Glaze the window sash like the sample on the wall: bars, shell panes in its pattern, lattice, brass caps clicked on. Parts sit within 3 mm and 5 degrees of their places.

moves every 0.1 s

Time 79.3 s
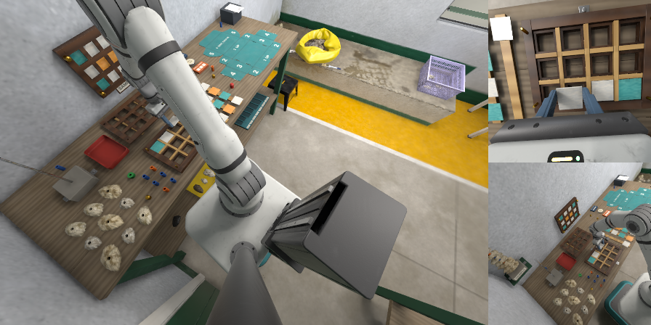C566 R421652374521598494451505413049e455528332

R497514489
R500508498499500500500
hold
hold
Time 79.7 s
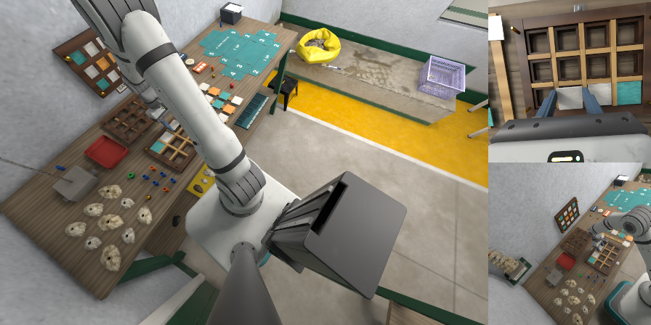C566 R420655373522597493451504413049e453530332

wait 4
R500501500
R499503500
R499506500500500499500
R498506500
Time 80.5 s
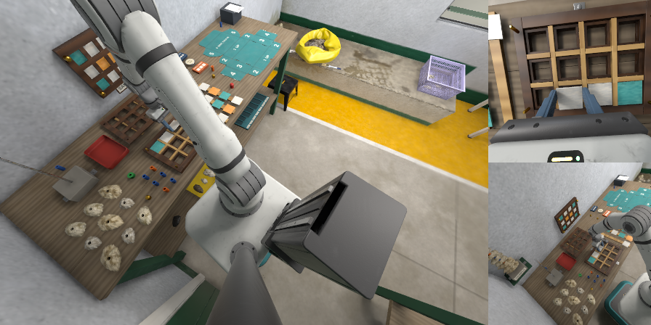C566 R420656373522597493451504413049e452530333

R498505499
R498504499
R499503499
R499502500500500500510
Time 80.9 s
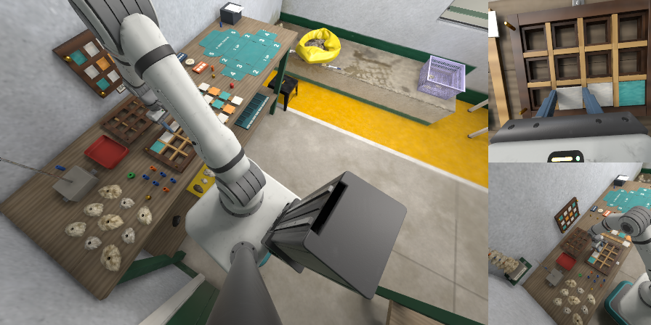C566 R419658372522597493451505413049e451532334

R499501500500500500507
hold
hold
hold
hold
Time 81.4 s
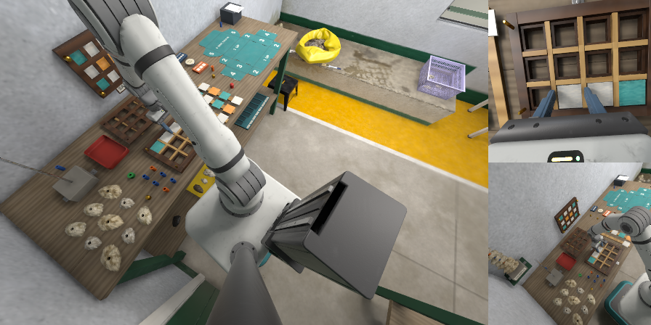C566 R419658372522597493451505413056e450532334

R501492501
R504485503
R514479511500500502500
R527480520501500504500
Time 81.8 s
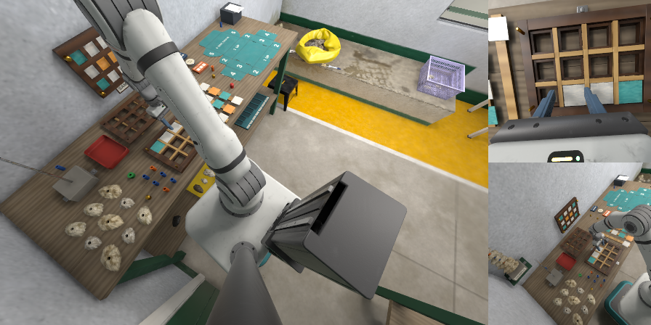C566 R423652375521598493451504413056e454529333

R539484530502500505500
R546489536502500506500
R549494539502500506500
R550497540502501507500
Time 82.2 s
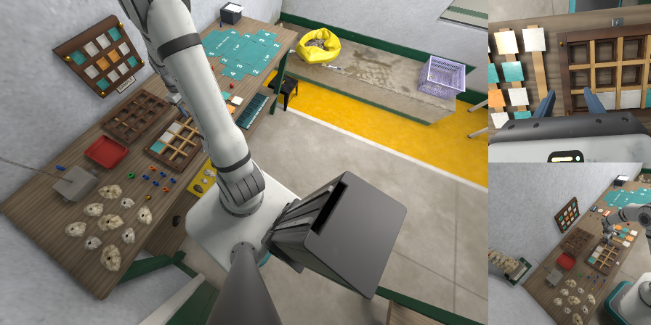C566 R441648389513599495451502413056e466525335

R550501538503501506500
R550504539503500506500
R549507538503500506500
R547507537503500506500
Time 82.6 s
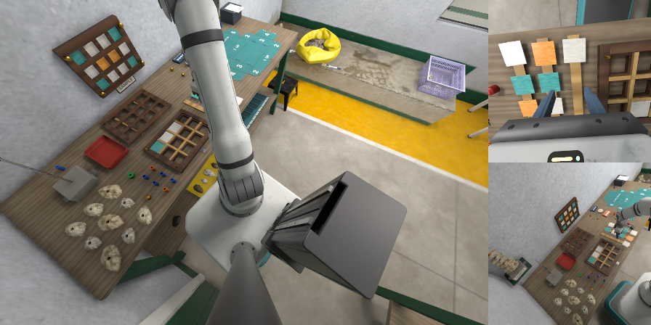C566 R461650404503600499450501413056e478525342

R536507528502500504500
R523505519501500503500
R510503508
hold
